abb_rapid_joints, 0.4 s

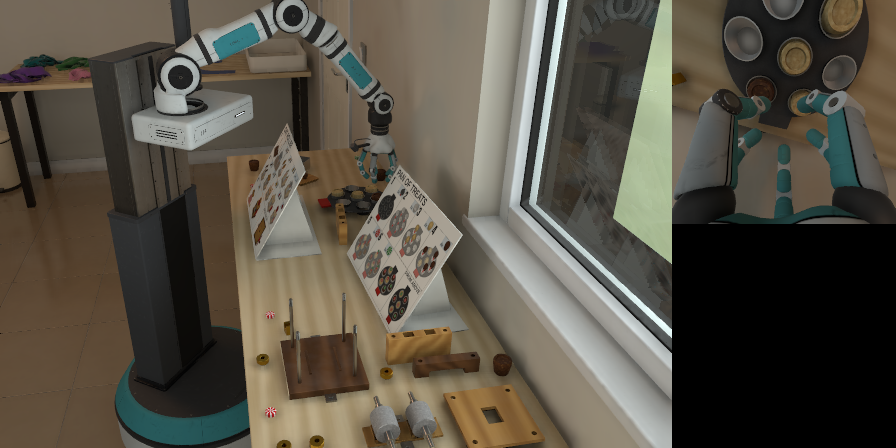R joints -43 60 80 0 39 -50, 509 424 945, 0 0 -100, -5 100 0, 61, tips 0 -39 147, 36 -12 146, 23 31 146, -22 31 146, -36 -12 147. Torso joints 872. Base. Camera 1235 -1415 1773, -39 80 -46, 90 43 0
MoveAbsJ [-43.3,59.7,80.4,0.2,39.4,-49.8], vmax, fine, tool0;
g_MoveTo 61.0;
Set_thumb [0.0,-38.8,146.5];
Set_index [36.3,-11.7,146.3];
Set_middle [22.8,30.9,146.5];
Set_ring [-22.4,31.0,146.5];
Set_little [-36.1,-12.0,146.8];
Set_torso [872.5];
Set_base [0.0,0.0,0.0];

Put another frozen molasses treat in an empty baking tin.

MoveAbsJ [-51.5,63.5,68.8,-0.1,47.3,-50.0], vmax, fine, tool0;
g_MoveTo 70.4;
Set_thumb [0.0,-42.8,146.5];
Set_index [40.8,-12.9,146.3];
Set_middle [25.3,35.0,146.4];
Set_ring [-24.9,35.1,146.5];
Set_little [-41.0,-13.1,146.8];
Set_base [-0.2,0.1,0.0];
